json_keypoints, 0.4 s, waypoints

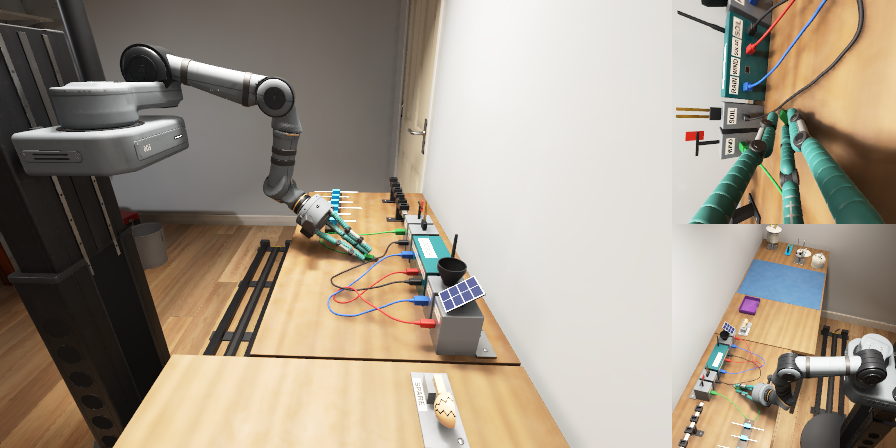R 616 86 21, 80 -32 -50, -56 -71 -43, 19. Base. Camera 578 -666 457, -4 90 -42, 100 5 -1
{"arm": {"points": [520.0, 124.9, 81.8, 626.9, 99.9, 29.8, 605.2, 72.4, 12.9]}, "base": [0.0, 0.0, 0.000]}

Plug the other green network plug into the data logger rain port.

{"arm": {"points": [512.1, 115.7, 115.2, 617.1, 93.0, 60.7, 607.4, 77.9, 52.0]}, "base": [0.0, -0.1, 0.000]}
